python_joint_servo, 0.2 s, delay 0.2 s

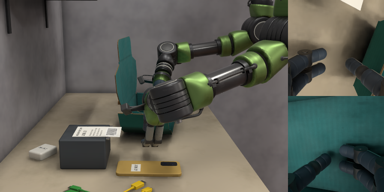R joints -9 -4 85 56 -71 83, 454 -39 21, 14 25 -96, 0 -97 -26, 10, tips 0 -15 146, 12 13 146, -12 11 144. L joints 34 2 74 74 -102 70, 457 250 57, 22 -57 -80, 21 -77 60, 26, tips 0 22 146, 12 -21 146, -12 -22 147. Torso joints 739. Base. Camera 381 1118 363, 10 -97 -23, -100 -10 0
right.servo_j([-0.164, -0.064, 1.486, 0.982, -1.241, 1.452])
right.gripper.move(0.010)
right.move_thumb(0.000, -0.015, 0.146)
right.move_index(0.012, 0.013, 0.146)
right.move_middle(-0.012, 0.011, 0.144)
left.servo_j([0.590, 0.040, 1.298, 1.283, -1.781, 1.225])
left.gripper.move(0.026)
left.move_thumb(0.000, 0.022, 0.146)
left.move_index(0.012, -0.021, 0.146)
left.move_middle(-0.012, -0.022, 0.147)
torso.move(0.739)
base.move(0.000, 0.000, 0.000)

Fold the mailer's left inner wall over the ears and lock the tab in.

right.servo_j([-0.167, -0.064, 1.468, 0.989, -1.226, 1.436])
right.gripper.move(0.019)
right.move_thumb(0.000, -0.016, 0.146)
right.move_index(0.012, 0.017, 0.147)
right.move_middle(-0.012, 0.025, 0.151)
left.servo_j([0.521, 0.012, 1.338, 1.314, -1.766, 1.227])
left.gripper.move(0.030)
left.move_thumb(0.000, 0.023, 0.146)
left.move_index(0.012, -0.023, 0.146)
left.move_middle(-0.012, -0.023, 0.147)
